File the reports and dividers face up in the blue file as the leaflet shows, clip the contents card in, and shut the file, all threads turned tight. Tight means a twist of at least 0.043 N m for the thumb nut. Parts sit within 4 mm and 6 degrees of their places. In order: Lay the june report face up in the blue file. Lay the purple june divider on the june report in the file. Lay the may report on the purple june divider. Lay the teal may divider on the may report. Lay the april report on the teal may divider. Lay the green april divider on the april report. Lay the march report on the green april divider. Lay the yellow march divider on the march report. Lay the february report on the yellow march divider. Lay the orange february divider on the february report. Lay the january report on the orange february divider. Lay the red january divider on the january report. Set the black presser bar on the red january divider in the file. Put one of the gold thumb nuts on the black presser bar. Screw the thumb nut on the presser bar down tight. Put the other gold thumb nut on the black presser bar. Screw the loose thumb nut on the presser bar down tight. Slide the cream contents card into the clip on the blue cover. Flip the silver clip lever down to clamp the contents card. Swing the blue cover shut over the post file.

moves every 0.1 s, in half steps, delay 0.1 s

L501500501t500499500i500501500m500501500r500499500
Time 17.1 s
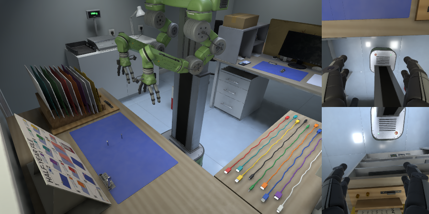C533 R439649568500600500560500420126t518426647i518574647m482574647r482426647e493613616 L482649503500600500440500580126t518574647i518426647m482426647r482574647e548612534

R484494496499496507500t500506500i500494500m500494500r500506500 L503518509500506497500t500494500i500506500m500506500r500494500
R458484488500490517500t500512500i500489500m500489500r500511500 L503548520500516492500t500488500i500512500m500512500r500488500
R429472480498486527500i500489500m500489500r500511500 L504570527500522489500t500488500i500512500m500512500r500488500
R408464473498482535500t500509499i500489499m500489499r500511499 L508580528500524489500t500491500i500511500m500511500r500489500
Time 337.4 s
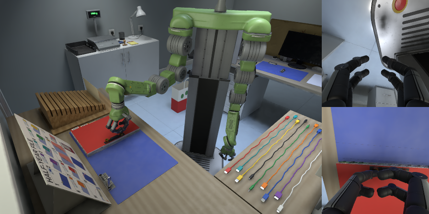C533 R449667445499600499430498429000t500502646i518511608m482511608r482489608e495629502 L630795521518594529413502549029t518523646i518478647m482478647r482522647e625666533

R499526501501506499500t501489506
R499526501501530499500e503510503
R500528503503552497500t502489506e501510501
R500528503501542496500t502488505
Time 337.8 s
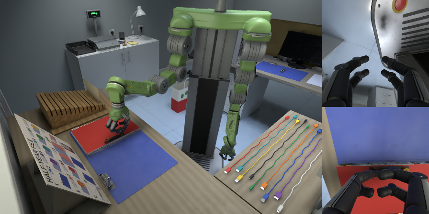C533 R449667445498600499421498439000t499502646i518511608m482511608r482489608e495629502 L630795521518594530413502549029t518523646i518478647m482478647r482522647e625666532

hold
hold
Rt502487506
R500524503
R500512503
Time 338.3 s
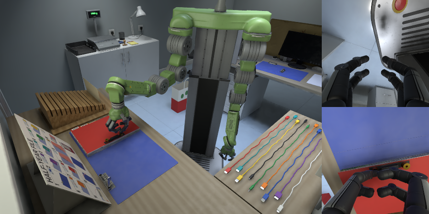C533 R449667445499600498414498449000t500501646i518511608m482511608r482489608e495629502 L630795521519594530413502549029t518523646i518478647m482478647r482522647e625666532

R500496503
R501478501t502487506e501472501
R504464501e501458501 Le500498497
R506470503t500496501
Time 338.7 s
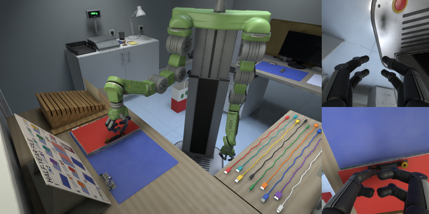C533 R448665445500600500414500449002t501494650i518511608m482511608r482489608e495626502 L630795520519594530413502549029t518523646i518478647m482478647r482522647e625665532

Rt498507496
Rt498510495
Rt499509496
hold
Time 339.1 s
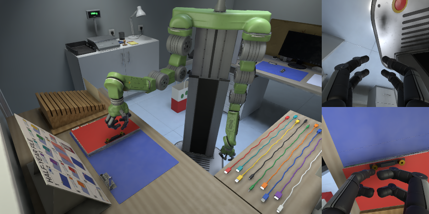C533 R449662445500600500414500450001t501495649i518511608m482511608r482489608e495623502 L630795521519594530413502549029t518523646i518478647m482478647r482522647e625666532

hold
Rt501497501i500501504m500501504r500499504
Rt505480506i500509521m500509521r500491521
Rt509456506i500533537m500533537r500467537
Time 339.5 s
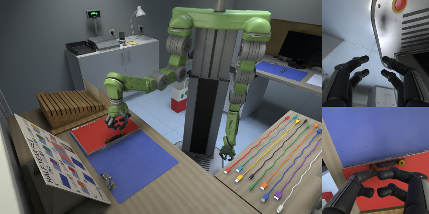C533 R448662445500600500414500450000t501499647i518512609m482511609r482489609e495623502 L630795520519594530413502549029t518523646i518478647m482478647r482522647e625666532

Rt513443502i500550534m500550534r500450534
Rt513448495i500553518m500553518r500447518
hold
Rt505483495
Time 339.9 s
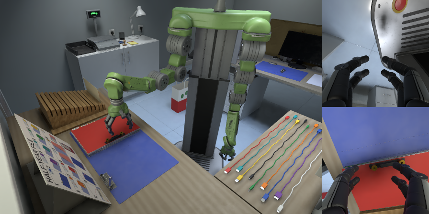C533 R448662445500600500414500450098t513443652i518557648m482556648r482444648e495623502 L630795520519594530413502549029t518523646i518478647m482478647r482522647e625666532

Rt502493497i500506499m500506499r500494499
hold
R501484501t501505499i500494500m500494500r500506500
R501458501t500511500i500488500m500488500r500512500e500460500 Le501500499
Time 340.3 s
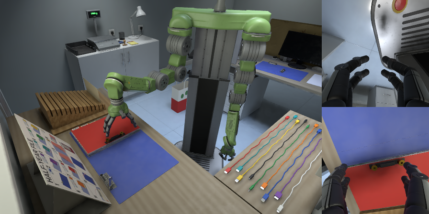C533 R448662445500600500413500450126t518426647i518574647m482574647r482426647e495623502 L630795520519594530413502549029t518523646i518478647m482478647r482522647e625666532

R494436494496500504500t500512500i500489500m500488500
R483424480490500510500t500510499i500490499m500489499r500510499
R473422467483500514500t500507500i500489500m500489500r500511500
R469424460480500517500t500505500i500489500m500489500r500512500
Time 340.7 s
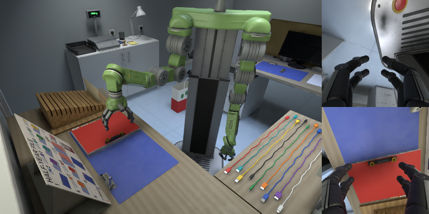C533 R447650443497600496413495450106t518439647i518561647m482560647r482439647e494615501 L630795521519594530413502549029t518523646i518478647m482478647r482522647e625666532

R466428460479500518500t500505500i500488500m500488500r500512500
R466428460479500518500t500506500i500489500m500488500r500512500
R471434464480500517500t500507500i500489500m500488500r500512500
R476446470483500514500t500508500i500488500m500488500r500512500e490488487
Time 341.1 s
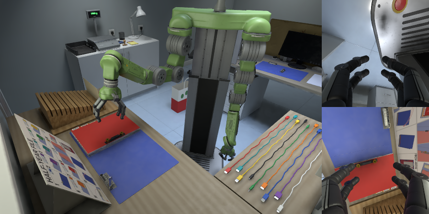C533 R439635434485597482415477452086t518446647i518548647m482547647r482453647e491612497 L630795520519594530413502549029t518523646i518478647m482478647r482522647e625666532

R485464482489500508500t500509500i500488500m500488500r500512500
R494482494t500509500i500488500m500488500r500512500
Rt500509500i500488500m500488500r500512500
Rt500511500i500488500m500488500r500512500
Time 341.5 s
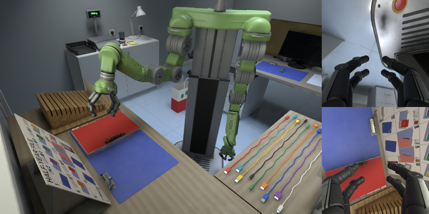C533 R435627429478594474417468454062t518456647i518534647m482533647r482467647e489610495 L630795520519594530413502549029t518523646i518478647m482478647r482522647e625665532

Rt500512500i500487500m500488500r500512500
Rt500512500i500487500m500488500r500512500
Rt500512500i500487500m500488500r500512500
Rt500512500i500494500m500494500r500506500
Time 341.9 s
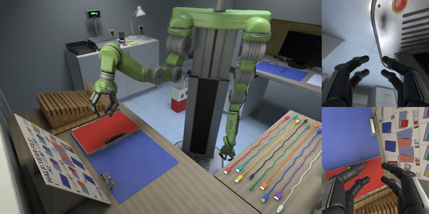C533 R435627429478594474417468454035t518470647i518520647m482519647r482480647e489610495 L630795520519594530413502549029t518523646i518478647m482478647r482522647e625665532

Rt500512500i500494500m500495500r500506500
Rt500512500
Rt500503499i500492498m500493498r500507498
Rt500502500i500499500m500499500r500501500
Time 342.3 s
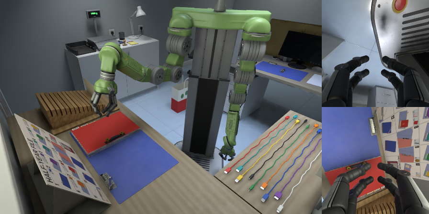C533 R435627429478594474417468454012t518484647i518512647m482512647r482488647e489610495 L630795520519594530413502549029t518523646i518478647m482478647r482522647e625665532

Rt500501499i500499499m500498499r500501499 B500499499
Rt500506499i500496498m500495498r500504498 B499495495
Rt500502500i500501500m500501500r500499500 B496487487
Ri500499500m500499500r500501500 B493476478
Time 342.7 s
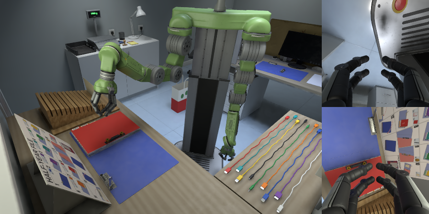C533 R434626430478594474417468455005t518488646i518509646m482508646r482491646e488610496 L629795520519594530413502550029t518523646i518478647m482478647r482522647e624665532

Rt500500501i500503501m500504501r500497501 B490467468
B488458460
B485452453
B483446448
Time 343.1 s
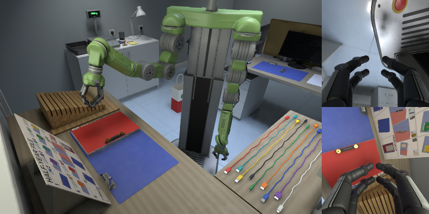C533 R413626450476594476413468462004t518489647i518509646m482510646r482490646e473610511 L615795523521594528418502557029t518523646i518478647m482478647r482522647e611665535

B482443444
B481440441
R503498503 B480439440
B480440441
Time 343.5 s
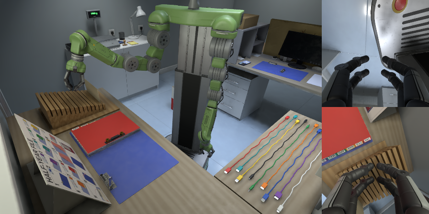C533 R378627493472594480408468477005t518490647i518510646m482511646r482490646e448610543 L590795532526594524428502570029t518523646i518478647m482478647r482522647e588665544

B481442443
B483445446
B485451452
B487458459
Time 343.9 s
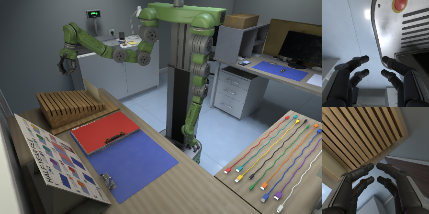C533 R350627543470594485405468493005t518490647i518510646m482511646r482490646e427610580 L566795545530594519441502581029t518523646i518478647m482478647r482522647e566665557

B489466466
B493475475
B496484484
hold
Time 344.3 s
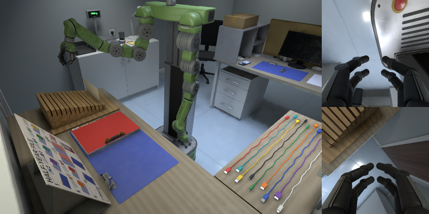C533 R338627576468594488405468503005t518490647i518510646m482511646r482490646e418610604 L552795555531594516450502587029t518523646i518478647m482478647r482522647e554665567

hold
hold
hold
hold
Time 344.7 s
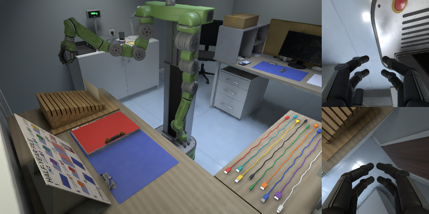C533 R337626578468594489405468504005t518490647i518510646m482511646r482490646e418610606 L551795555531594516451502587029t518523646i518478647m482478647r482522647e552665568

hold
hold
hold
hold
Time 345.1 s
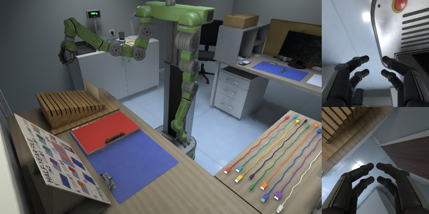C533 R337627579468594489405468504005t518490647i518510646m482511646r482490646e417610607 L551795556532594516451502587029t518523646i518478647m482478647r482522647e553665568

R487500507507492507500
R470502518514484514500
R453504527521478521500
R442504529525474526500
